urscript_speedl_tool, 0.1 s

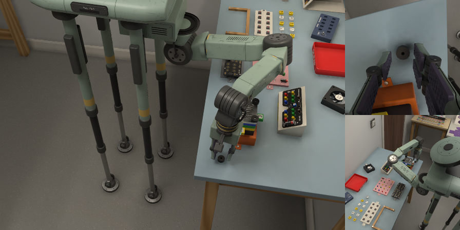R 154 983 665, 0 100 0, -92 0 39, 34. Base. Camera 1025, 0 77 64, 100 0 0

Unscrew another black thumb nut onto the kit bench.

speedl(in_tool([-0.052, -0.019, -0.246, 0.00, 0.02, 1.63]), a=5)
rq_move(182)
set_base([0.000, 0.000, 0.00])
